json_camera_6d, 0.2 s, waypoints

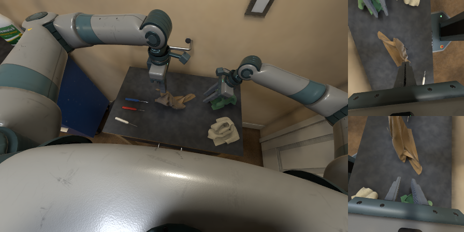R 177 -102 704, -41 30 86, 18 -90 40, 35. L -46 -119 575, 0 42 91, -18 89 -41, 2. Base. Camera 1470, 0 -41 -91
{"right": {"position": [0.177, -0.102, 0.704], "rotation": [-0.896, -0.314, -0.314, 0.176, -0.901, 0.397], "gripper": 0.035}, "left": {"position": [-0.046, -0.119, 0.575], "rotation": [0.983, 0.168, -0.073, -0.183, 0.892, -0.412], "gripper": 0.002}, "base": [0.000, 0.000, 0.000]}

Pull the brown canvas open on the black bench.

{"right": {"position": [0.177, -0.102, 0.704], "rotation": [-0.896, -0.314, -0.314, 0.176, -0.901, 0.397], "gripper": 0.035}, "left": {"position": [-0.041, -0.130, 0.552], "rotation": [0.984, 0.162, -0.074, -0.178, 0.897, -0.404], "gripper": 0.003}, "base": [0.000, 0.000, 0.000]}
